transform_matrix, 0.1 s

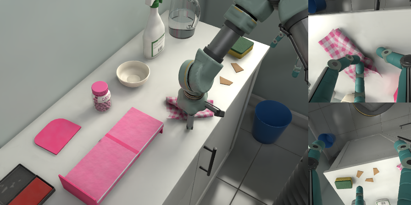R 445 84 975, 0 0 -100, 0 100 0, 142, tips 0 -82 147, 71 41 147, -71 41 147. L 405 421 828, 29 -10 -95, -90 29 -31, 25, tips 0 46 146, 7 -3 146, -7 -3 146. Camera -219 665 1593, 66 -13 -74, -19 -98 0
right matrix: -1.000 0.001 -0.003 0.445 0.001 1.000 -0.002 0.084 0.003 -0.002 -1.000 0.975; gripper: 0.142; thumb: 0.000 -0.082 0.147; index: 0.071 0.041 0.147; middle: -0.071 0.041 0.147
left matrix: -0.310 -0.905 0.293 0.405 -0.951 0.294 -0.097 0.421 0.002 -0.308 -0.951 0.828; gripper: 0.025; thumb: 0.000 0.046 0.146; index: 0.007 -0.003 0.146; middle: -0.007 -0.003 0.146

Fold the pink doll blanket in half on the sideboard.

left matrix: -0.310 -0.905 0.293 0.405 -0.951 0.294 -0.098 0.420 0.002 -0.309 -0.951 0.828; gripper: 0.024; thumb: 0.000 0.045 0.147; index: 0.006 -0.003 0.145; middle: -0.006 -0.003 0.145
